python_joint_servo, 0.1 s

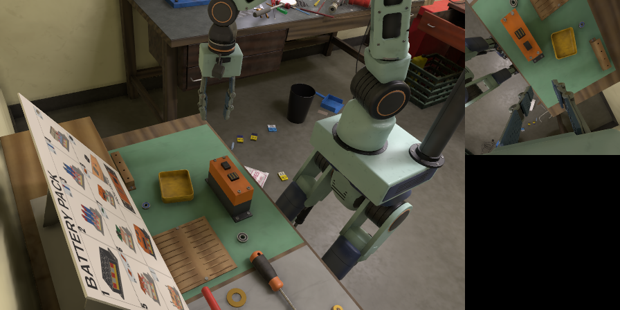R joints 16 12 -24 119 6 50 66, 346 -237 195, 0 0 -100, 95 -32 0, 50. Torso joints 371. Base. Camera 790 469 795, -44 -60 -67, -85 51 11
arm.servo_j([0.274, 0.212, -0.411, 2.069, 0.113, 0.878, 1.145])
arm.gripper.move(0.050)
torso.move(0.371)
base.move(0.000, 0.000, 0.000)

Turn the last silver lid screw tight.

finish()
